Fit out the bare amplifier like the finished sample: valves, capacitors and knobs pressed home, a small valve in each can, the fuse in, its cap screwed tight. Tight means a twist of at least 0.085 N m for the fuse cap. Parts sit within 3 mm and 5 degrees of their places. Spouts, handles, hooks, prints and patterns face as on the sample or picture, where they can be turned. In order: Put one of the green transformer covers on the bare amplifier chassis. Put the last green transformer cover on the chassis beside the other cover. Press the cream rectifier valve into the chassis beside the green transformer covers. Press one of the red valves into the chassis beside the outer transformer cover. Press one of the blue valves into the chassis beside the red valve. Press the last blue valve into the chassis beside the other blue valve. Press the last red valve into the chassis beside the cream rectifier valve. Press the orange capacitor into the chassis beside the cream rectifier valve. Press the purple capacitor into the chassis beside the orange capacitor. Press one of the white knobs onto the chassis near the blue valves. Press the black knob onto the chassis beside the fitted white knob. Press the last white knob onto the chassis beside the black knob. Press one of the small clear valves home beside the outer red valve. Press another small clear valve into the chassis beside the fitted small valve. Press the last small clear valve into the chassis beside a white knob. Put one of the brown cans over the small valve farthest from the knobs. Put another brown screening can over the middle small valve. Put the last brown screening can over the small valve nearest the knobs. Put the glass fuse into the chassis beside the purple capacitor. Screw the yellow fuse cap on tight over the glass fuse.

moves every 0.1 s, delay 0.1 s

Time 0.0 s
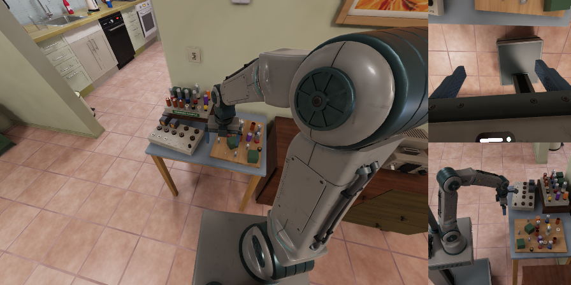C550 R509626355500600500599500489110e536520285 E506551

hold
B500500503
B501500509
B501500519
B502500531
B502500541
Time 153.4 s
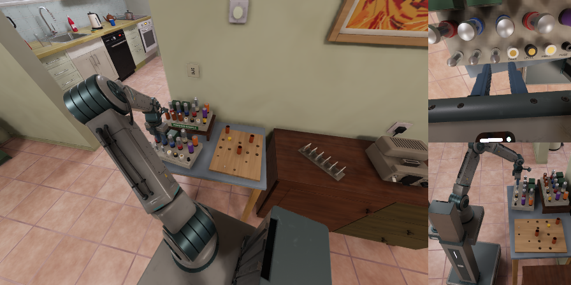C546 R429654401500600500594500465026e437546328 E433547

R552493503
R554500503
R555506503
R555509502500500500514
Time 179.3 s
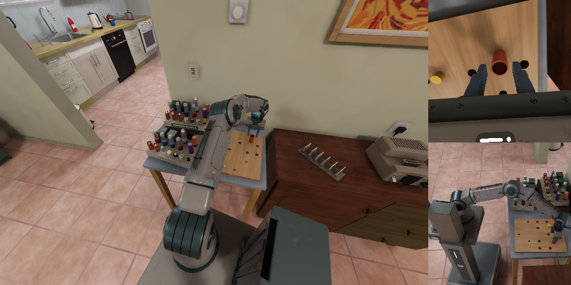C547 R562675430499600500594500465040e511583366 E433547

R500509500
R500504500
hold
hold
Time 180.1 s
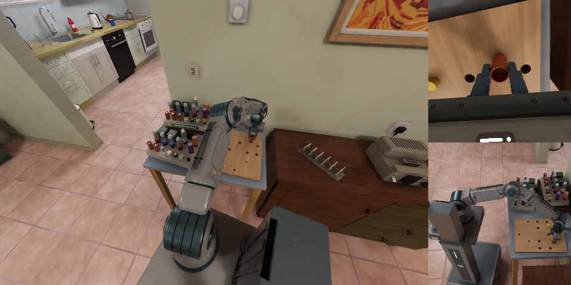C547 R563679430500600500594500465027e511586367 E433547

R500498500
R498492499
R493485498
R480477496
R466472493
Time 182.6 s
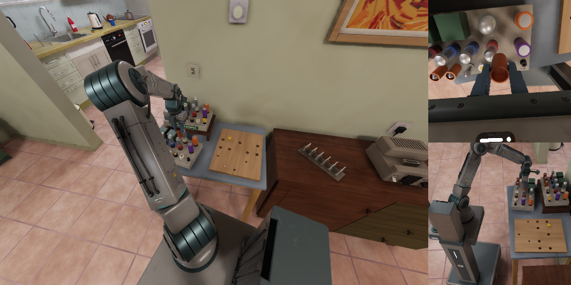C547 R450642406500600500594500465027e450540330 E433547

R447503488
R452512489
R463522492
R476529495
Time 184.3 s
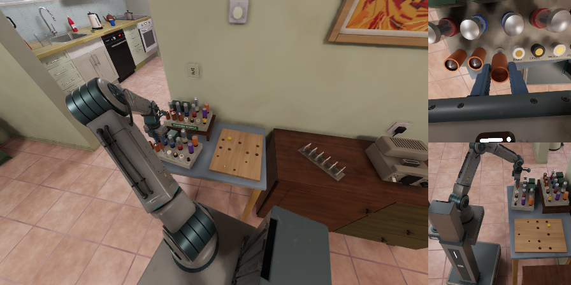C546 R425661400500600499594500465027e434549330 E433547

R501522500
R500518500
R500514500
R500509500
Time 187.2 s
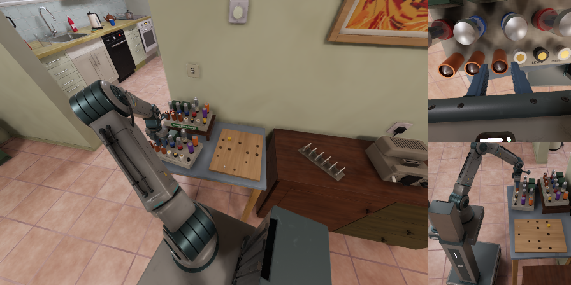C547 R425663400500600500594500465035e434550331 E433547

R537482491
R549491489
R555499486e522485496
R557503486
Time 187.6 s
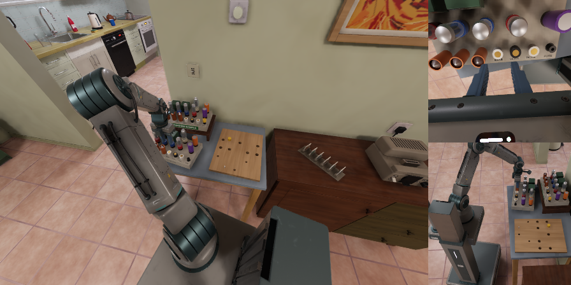C547 R439655397500600500594500465035e442542327 E433547

R556504486500500499485
R556505486
R557505486
R557505486500500500500
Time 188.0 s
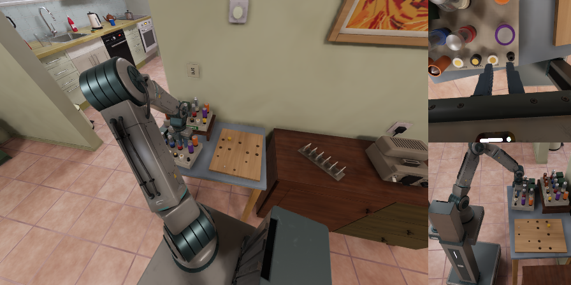C547 R462656391500600500594500465020e452537327 E433547

R556505486
R556506486
R556509486
R555512486
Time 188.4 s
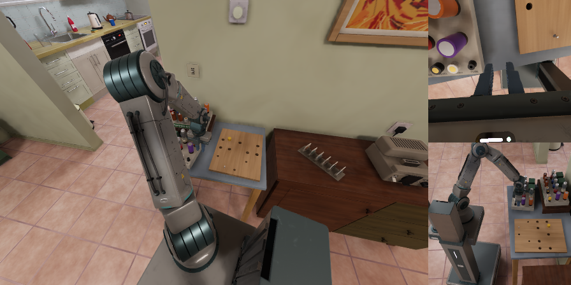C546 R485658386500600500594500465020e464535330 E433547

R553518487
R549525488
R541531490
R529535493
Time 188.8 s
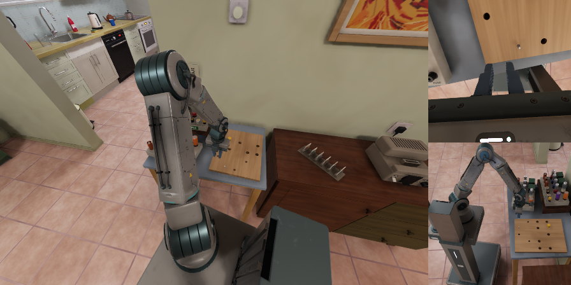C546 R507665380500600500594500465020e476537336 E433547

R517532496
R507523498
R502513500
R500505500
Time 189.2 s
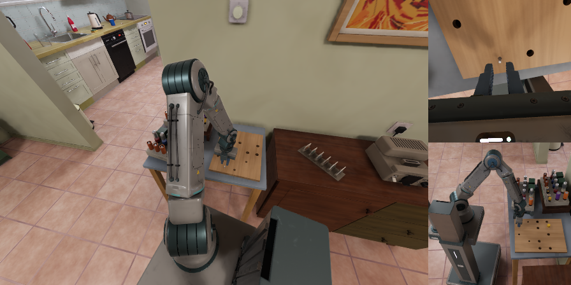C547 R516678378500600500594500465020e484544345 E433547

hold
hold
hold
R500506500
R500513499
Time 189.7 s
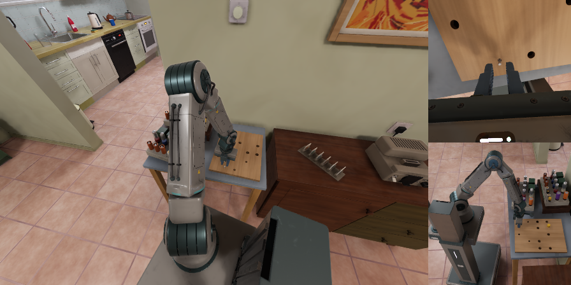C547 R516679378500600500594500465020e485544346 E433547

R500515499
R500512500
R499507500
hold
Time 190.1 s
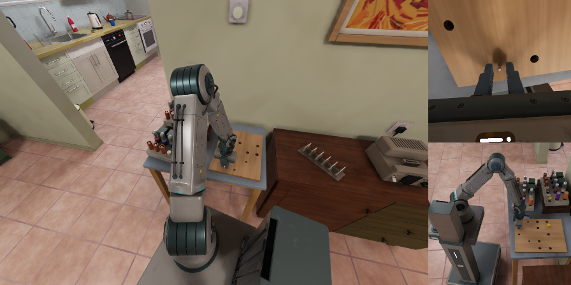C546 R516685378500600500594500465020e487547349 E433547

hold
hold
R500500500500500500496
hold
R500500500500500500496
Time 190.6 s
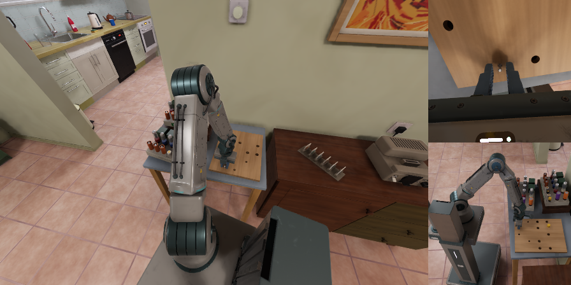C547 R516685378500600500594500465016e487548349 E433547

hold
R500500500500500500497
hold
R500500500500500500497
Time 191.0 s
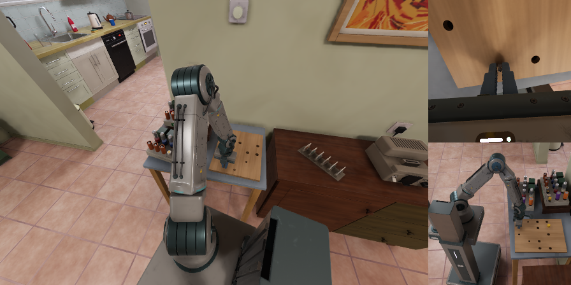C547 R516685378500600500594500465008e487548349 E433547

hold
hold
hold
R500496500
R500490500500500500506
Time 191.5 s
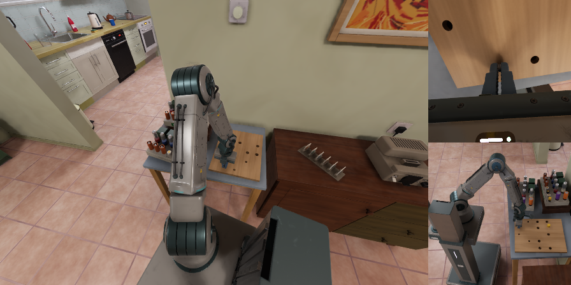C547 R516685378500600500594500465005e487548349 E433547

R499481500
R496473500
R486469502
R471472504
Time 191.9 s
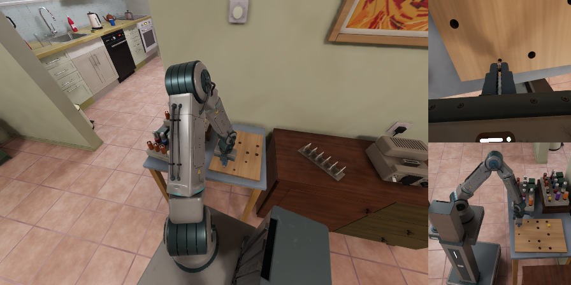C547 R515678378500600500594500465005e484544345 E433547

R458478506
R451485507
R448489508e465496487
R446493508e466499488
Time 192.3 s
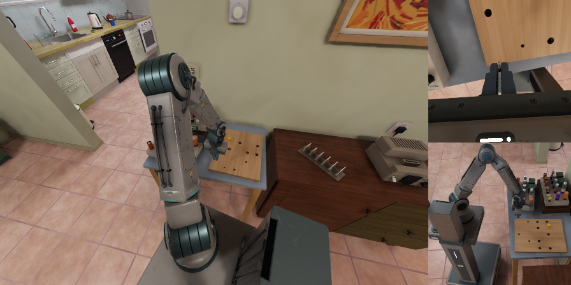C547 R500668380500600500594500465005e472538337 E433547

R446494508e468500489
R447495508
R451496508
R456500507
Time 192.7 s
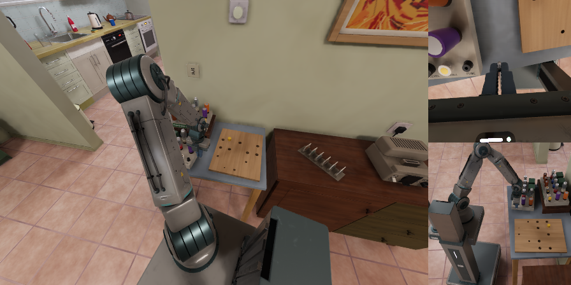C546 R478666384500600500594499465005e459538332 E433547

R468504505
R481507503
R491506501
hold
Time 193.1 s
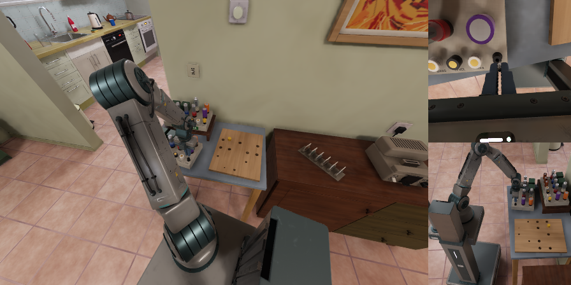C547 R464667386500600500594499465005e451540331 E433547

hold
hold
R501502500
R501504500
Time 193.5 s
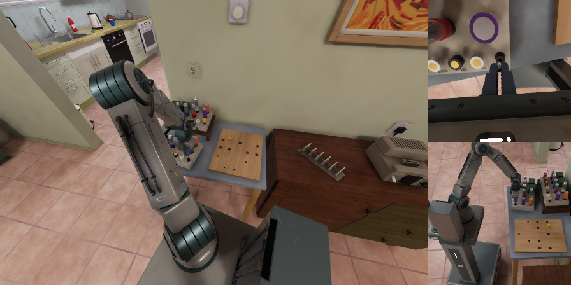C547 R463668386500600500594500465005e451540332 E433547

R501505500
R501505500500501500500
R500505500
R500505500
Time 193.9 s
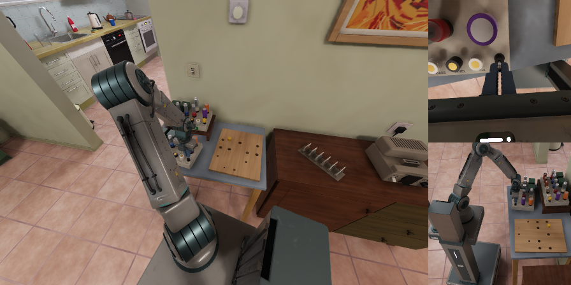C547 R464670386500600500594500465005e451541333 E433547

hold
hold
hold
R500504500
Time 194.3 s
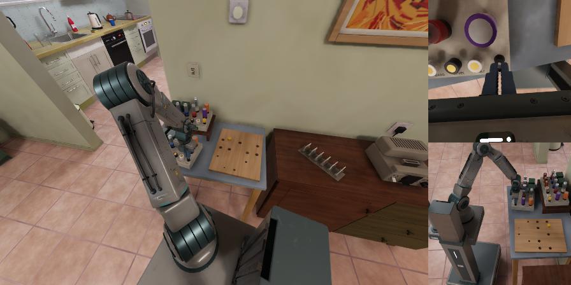C547 R464671386500600500593500464005e451542334 E433547

R500507500
R500508500
R500505500
R500504500
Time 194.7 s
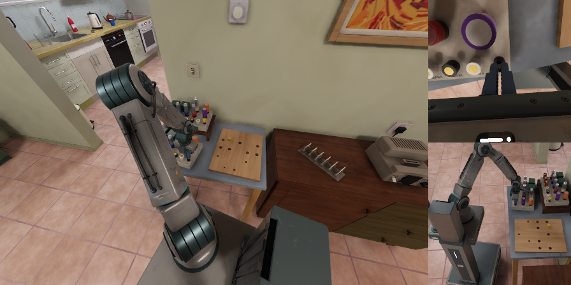C547 R464674386500600500593500464005e451543335 E433547

R500503500
hold
hold
R500501500500500500511
hold
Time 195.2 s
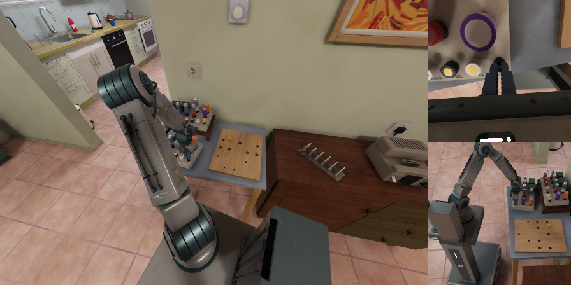C546 R464674386500600500593500464005e451544336 E433547

hold
hold
R500496500
R501489500
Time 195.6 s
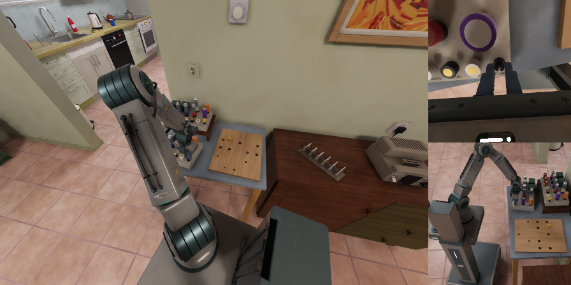C547 R464674386500600500593500464016e451544336 E433547

R503478502500497500500
R507468505500494500500
R513466510500490500500
R520472515499486500500
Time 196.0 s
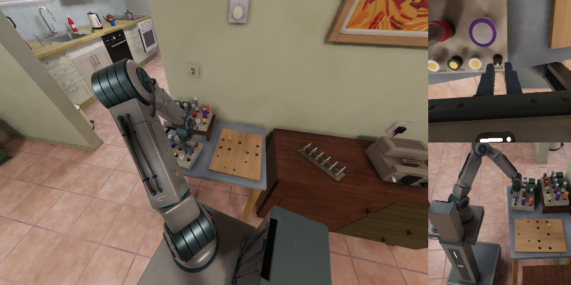C546 R466664387500600500595500470016e452540332 E433547

R525481519499483500500
R526489521500481500500
R526496521500480500500
R526501520500480500500
